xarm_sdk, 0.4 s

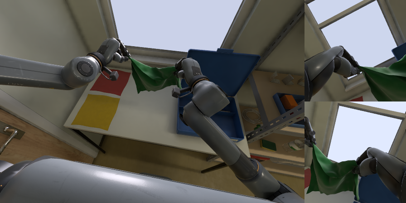R 526 -12 1205, 49 43 -75, 84 0 54, 0, tips 15 45 124, 24 54 126, 6 51 125, -13 47 121. L 551 199 1239, 60 -25 -76, -78 0 -62, 0, tips 17 -38 125, 24 -52 125, 6 -52 125, -13 -48 121. Base. Head 10 56. Camera 120 13 1578, 55 10 -83, 17 -99 0
right.set_servo_cartesian([526.2, -11.9, 1205.2, 144.2, -21.5, 104.5])
right.set_gripper_position(0)
right.move_thumb(15.0, 45.4, 123.6)
right.move_index(24.0, 53.7, 125.9)
right.move_middle(5.6, 50.6, 125.1)
right.move_ring(-12.6, 47.4, 121.0)
left.set_servo_cartesian([550.8, 199.1, 1238.5, -140.7, -11.3, -99.1])
left.set_gripper_position(0)
left.move_thumb(16.6, -37.6, 124.7)
left.move_index(23.9, -51.6, 125.2)
left.move_middle(5.6, -52.1, 125.2)
left.move_ring(-12.6, -47.9, 121.4)
base.move(0.0, 0.0, 0.0)
head.move(9.9, 56.0)

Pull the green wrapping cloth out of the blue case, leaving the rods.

right.set_servo_cartesian([546.0, -21.4, 1223.5, 141.2, -12.9, 99.9])
right.move_thumb(20.9, 72.6, 110.9)
right.move_index(22.0, 34.7, 117.9)
right.move_middle(5.6, 41.9, 120.6)
right.move_ring(-12.1, 47.4, 120.9)
left.set_servo_cartesian([555.7, 198.7, 1231.0, -140.7, -11.3, -99.2])
left.move_thumb(20.7, -67.7, 111.8)
left.move_index(21.9, -32.8, 117.3)
left.move_middle(5.6, -42.5, 120.4)
left.move_ring(-12.6, -48.1, 121.3)
